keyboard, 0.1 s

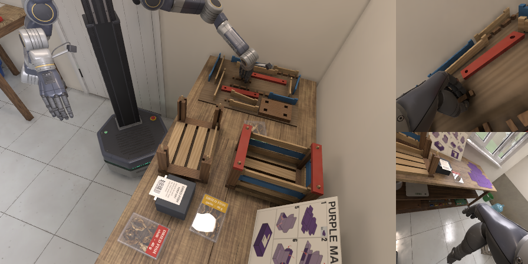R -458 632 607, 0 100 0, 43 0 -90, 96, tips 15 -12 123, 21 106 124, 4 106 125, -13 107 122, -28 104 102. L 332 801 1034, 0 100 0, -31 0 -95, 16, tips 15 -31 124, 21 -63 125, 4 -62 125, -13 -62 122, -28 -65 109. Base. Camera 826, 5 78 62, 100 -6 0

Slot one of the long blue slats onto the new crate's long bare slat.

L> x8 thumb 0 -1 0 index 0 2 0 middle 0 2 0 ring 0 2 0 little 0 2 0
